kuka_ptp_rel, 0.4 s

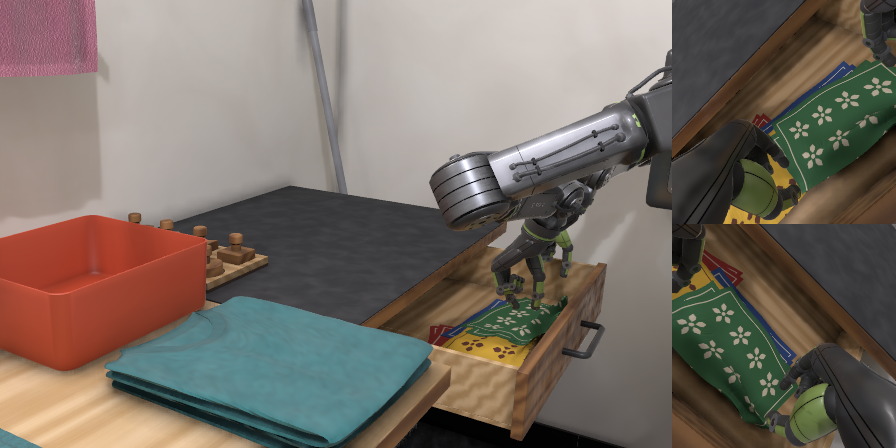R joints 51 47 -89 132 31 -79 76, 302 -109 717, -26 -1 -97, 94 23 -25, 15, tips 15 26 124, 15 68 125, 7 44 74, -10 40 66, -21 39 59. L joints 64 39 -105 133 -149 82 -82, 286 88 717, -26 -2 -96, -96 9 26, 12, tips 15 -28 124, 15 -66 125, 6 -43 74, -10 -40 66, -22 -39 60. Torso joints 343. Base. Camera -120 1291 1201, 55 -79 -27, -82 -57 2

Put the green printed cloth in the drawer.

R: PTP_REL {A1 6.07, A2 0.99, A3 2.58, A4 0.82, A5 8.17, A6 -1.34, A7 -1.94}
R: GRIP(41.2)
R: SET_thumb({thumb_x 0.0, thumb_y -17.7, thumb_z 0.0})
R: SET_index({index_x 0.1, index_y 17.4, index_z 0.0})
L: PTP_REL {A1 -0.03, A2 -0.01, A3 -0.03, A4 -0.05, A5 -0.05, A6 -0.04, A7 0.00}
L: GRIP(11.6)
